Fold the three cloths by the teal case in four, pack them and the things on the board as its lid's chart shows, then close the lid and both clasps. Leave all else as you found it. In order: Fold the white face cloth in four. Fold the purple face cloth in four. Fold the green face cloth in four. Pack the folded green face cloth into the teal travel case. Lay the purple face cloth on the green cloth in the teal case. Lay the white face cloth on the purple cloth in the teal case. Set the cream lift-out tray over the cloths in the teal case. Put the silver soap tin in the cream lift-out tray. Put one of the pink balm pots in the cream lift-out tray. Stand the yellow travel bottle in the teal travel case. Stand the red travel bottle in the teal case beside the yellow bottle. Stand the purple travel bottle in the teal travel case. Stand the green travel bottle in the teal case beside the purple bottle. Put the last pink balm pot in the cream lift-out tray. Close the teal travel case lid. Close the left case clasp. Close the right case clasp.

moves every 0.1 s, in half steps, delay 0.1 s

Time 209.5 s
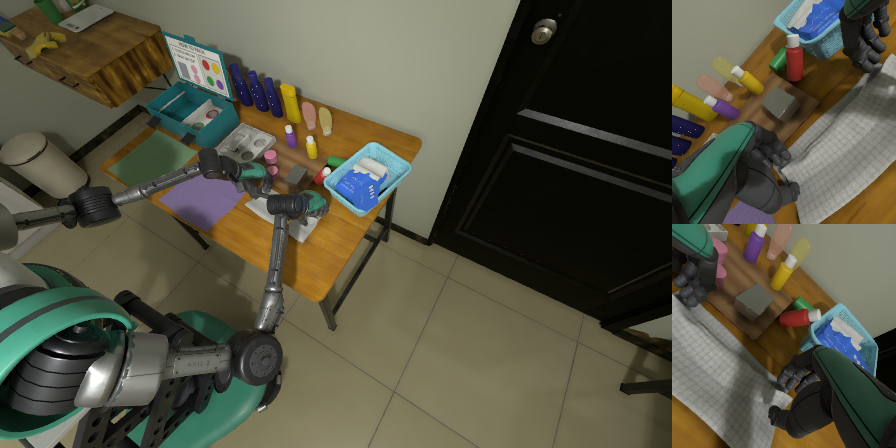C560 R465700370497600494542507590030t515524624i521569626m504569625r488570622l472572609e446667269 L426700397494600496429493430030t515476624i521431626m504430626r487430622l472428609e329661361

L499504497
hold
hold
hold
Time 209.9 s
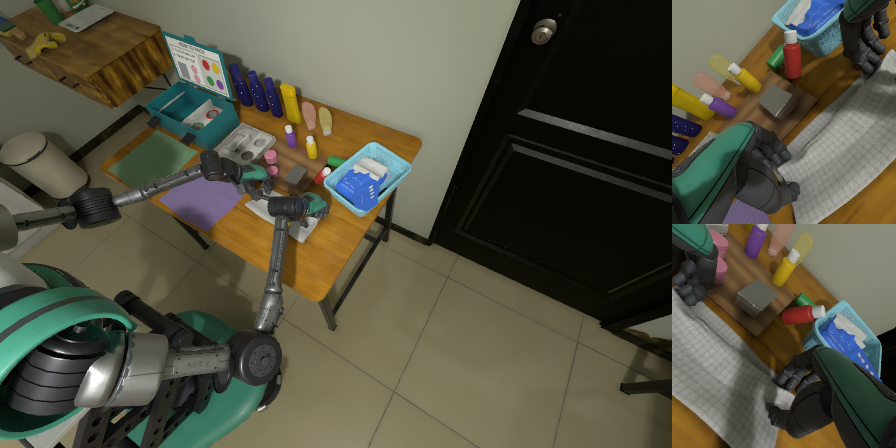C560 R465702370497600494543507590030t515524624i521569626m504569625r488570622l472572609e445668269 L427701396494600495429493430030t515476624i521431626m504430626r487430622l472428609e329662361

hold
Rt500505500i500494500m500495500r500495500l500495500 Lt500495500i500506500m500506500r500506500l501505500
hold
Rt500505500i500494500m500495500r500494500l501495500 Lt500495500i500507500m500506500r500506500l500505500
Rt500504500i500494500m500495500r500494500l501495500 Lt500496500i500507500m500506500r500506500l500505500
Rt500504500i500494500m500495500r500494500l500495500 Lt500496500i500507500m500506500r500506500l500505500
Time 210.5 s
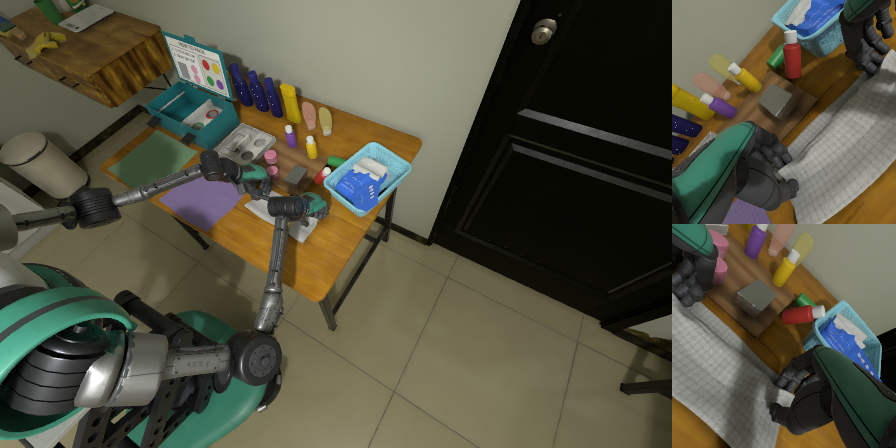C560 R465702370497600494542507590020t515529624i521564626m504564625r488565622l472567609e445668269 L427701396495600495429493430020t515471624i521437626m504436626r487436622l473433609e329662361

Ri500494500m500495500r500494500l500495500 Lt500496500i500507500m500506500r500506500l500505500
Rt500504500i500494500m500495500r500494500l500495500 Lt500496500i500507499m500506499r500506500l500505500
Rt500504500i500494500m500495500r500494500l500495500 Lt500495500i500508499m500506500r500506500l500505500
Rt500504500i500493499m500495500r500494500l500495500 Lt500495500i500507499m500505500r500506500l500505500
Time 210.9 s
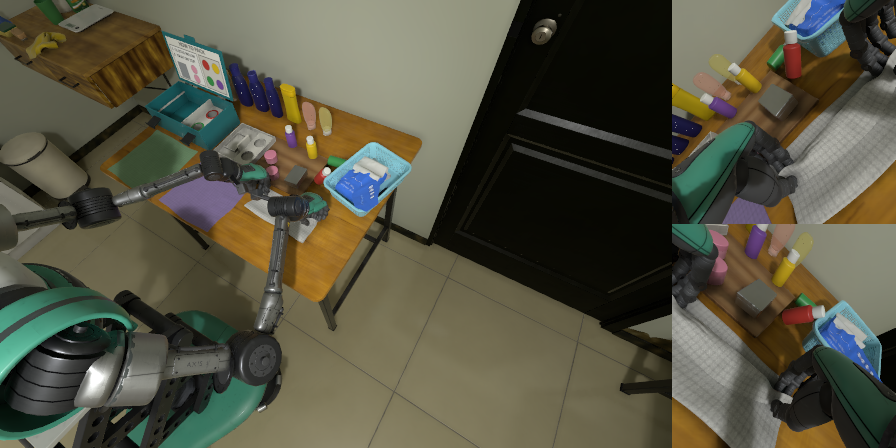C560 R465702370497600494542507590009t515533624i521557626m504558625r488558622l472561609e445668269 L426701397495600495429493430007t515467624i521445626m504444625r487443622l472439609e329661361

Rt500504500i500493499m500495500r500494500l500495500 Lt500495500i500505499m500505500r500506500l500505500
Rt500504500i500494499m500495500r500494500l500495500 Lt500494500i500505499m500506500r500506499l500505500
Rt500505500m500495500r500495499l500495500 Lt500493500l500505500
Rt500506500m500495500l500494500 Lt500492499l500505500
